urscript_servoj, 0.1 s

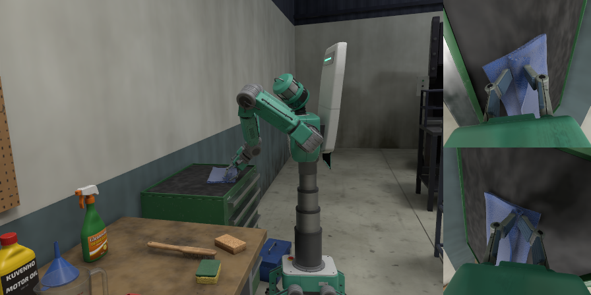R joints 133 8 34 135 -137 -53 52, 459 -144 87, 67 1 -74, -74 -2 -67, 7. L joints 132 4 37 133 -131 -55 54, 454 123 86, 67 2 -74, 74 1 67, 25. Torso joints 362. Base. Camera 213 2010 594, 14 -97 -17, -99 -13 -5
servoj([2.3147, 0.1366, 0.5927, 2.3491, -2.3831, -0.9235, 0.9055]) # right
rq_move(240) # right
servoj([2.3043, 0.0643, 0.6428, 2.3211, -2.2947, -0.9551, 0.9394]) # left
rq_move(201) # left
set_torso([0.362])
set_base([0.000, 0.000, 0.0000])

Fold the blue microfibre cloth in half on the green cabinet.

servoj([2.3264, 0.1391, 0.5956, 2.3577, -2.3759, -0.9233, 0.9038]) # right
rq_move(202) # right
servoj([2.3114, 0.0655, 0.6460, 2.3268, -2.2876, -0.9538, 0.9377]) # left
rq_move(194) # left
